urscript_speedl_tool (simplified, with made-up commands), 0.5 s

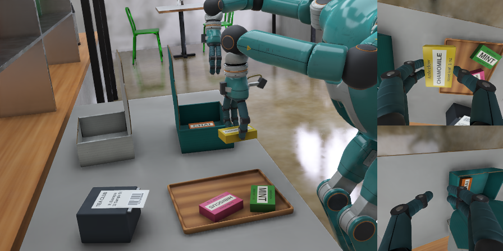R 65 377 1570, -6 96 -28, 12 -27 -95, 27, tips 0 -23 146, 12 21 147, -12 21 147. L 96 416 1046, -1 100 0, 26 1 -97, 52, tips 0 33 145, 12 -37 146, -12 -36 147. Base. Camera 550, -3 35 94, 100 8 0

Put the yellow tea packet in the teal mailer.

right: speedl(in_tool([0.000, 0.000, 0.000, 0.00, 0.00, 0.00]), a=5)
right: rq_move(201)
right: set_thumb([0.000, 0.000, 0.000])
right: set_index([0.000, 0.000, 0.000])
right: set_middle([0.000, 0.000, 0.000])
left: speedl(in_tool([-0.013, -0.240, 0.002, 0.01, 0.02, 0.14]), a=5)
left: rq_move(180)
left: set_thumb([0.000, 0.000, 0.000])
left: set_index([0.000, 0.000, 0.000])
left: set_middle([0.000, 0.000, 0.000])
set_base([0.000, 0.000, 0.000])
